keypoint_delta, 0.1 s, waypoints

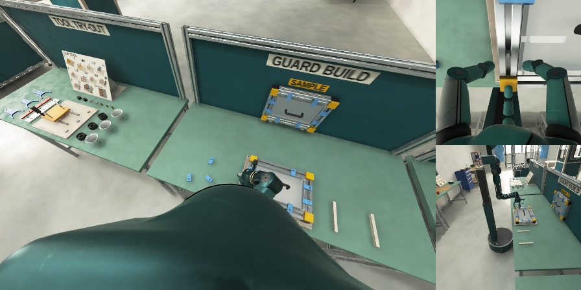R 152 765 218, 0 100 -1, 65 0 -76, 57, tips 0 -37 152, 33 19 153, -31 18 152. Base. Camera 842, 0 85 53, 100 0 0

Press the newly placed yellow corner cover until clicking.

R499507499498500504504500498t500500500i500500500m500501501
